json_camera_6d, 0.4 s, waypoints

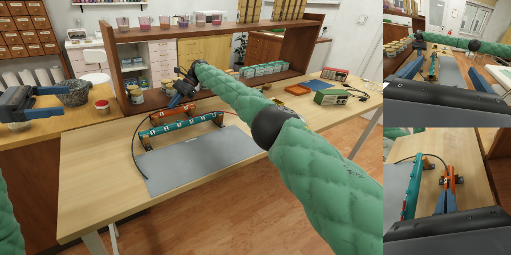R -91 -98 870, -62 78 -1, -59 -46 66, 3. L -344 -74 513, 93 -14 33, 35 57 -75, 110. Camera 1340, 0 -83 -56
{"right": {"position": [-0.091, -0.098, 0.870], "rotation": [-0.512, -0.414, -0.753, -0.593, -0.463, 0.658], "gripper": 0.003}, "left": {"position": [-0.344, -0.074, 0.513], "rotation": [0.084, -0.812, -0.578, 0.350, 0.567, -0.746], "gripper": 0.110}}

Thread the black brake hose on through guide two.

{"right": {"position": [-0.083, -0.101, 0.875], "rotation": [-0.500, -0.432, -0.750, -0.593, -0.461, 0.660], "gripper": 0.000}, "left": {"position": [-0.343, -0.074, 0.513], "rotation": [0.085, -0.811, -0.579, 0.350, 0.568, -0.745], "gripper": 0.110}}
